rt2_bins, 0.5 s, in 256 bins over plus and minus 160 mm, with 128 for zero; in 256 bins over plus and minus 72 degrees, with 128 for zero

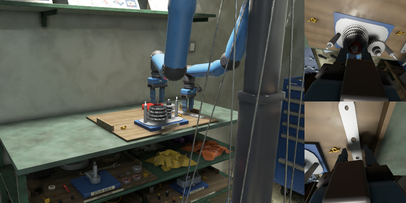R 530 -228 51, 0 0 -100, 22 -97 0, 52. L 464 48 145, -1 0 -100, 0 -100 0, 45. Base. Camera -764 935 483, 80 -56 -22, -57 -82 1

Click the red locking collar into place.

0 128 128 128 128 128 128 115 128 128 121 128 128 128 134 128 128 128
